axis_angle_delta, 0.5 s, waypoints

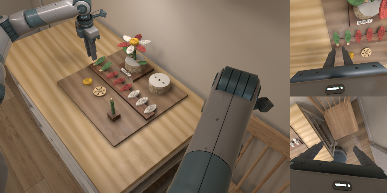R 681 30 277, 0 0 -100, 0 -100 0, 128. L 321 707 99, 0 -1 -100, 58 -81 0, 27. Base. Camera 495 -268 862, 6 67 -74, 100 -8 0

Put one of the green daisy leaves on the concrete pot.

right position: 0.0 0.0 0.0; rotation: 0.73 -0.68 -0.09 0.1
left position: 0.0 0.4 -5.5; rotation: 0.61 0.06 0.79 0.9
base: 0.0 0.0 0.0
